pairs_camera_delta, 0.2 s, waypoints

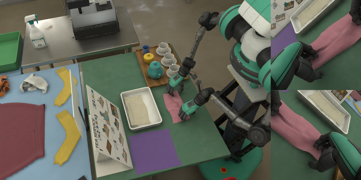R 266 18 1682, 19 69 70, -92 37 -11, 41, tips 15 18 124, 21 75 125, 4 74 125, -13 76 122, -27 77 109. L 312 146 1560, 15 62 77, 98 -22 -2, 41, tips 15 -18 124, 21 -74 126, 4 -74 125, -13 -75 121, -28 -77 109. Base. Camera 1282, -7 -68 -73

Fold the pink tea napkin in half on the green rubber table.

R: position x=-5 y=+1 z=+1 rotation rx=+0.0 ry=+0.2 rz=-0.1 grip=+3 thumb thumb_x=+0 thumb_y=+0 thumb_z=+0 index index_x=+0 index_y=+1 index_z=+0 middle middle_x=+0 middle_y=+6 middle_z=+1 ring ring_x=+0 ring_y=+0 ring_z=+0 little little_x=+0 little_y=+0 little_z=+0 | L: position x=-9 y=+1 z=+1 rotation rx=+0.0 ry=+0.1 rz=-0.1 grip=+3 thumb thumb_x=+0 thumb_y=-1 thumb_z=+0 index index_x=+0 index_y=-1 index_z=+0 middle middle_x=+0 middle_y=-4 middle_z=+1 ring ring_x=+0 ring_y=+0 ring_z=+0 little little_x=+0 little_y=+0 little_z=+0 | base forward=+0 left=+0 turn_left=+0.0
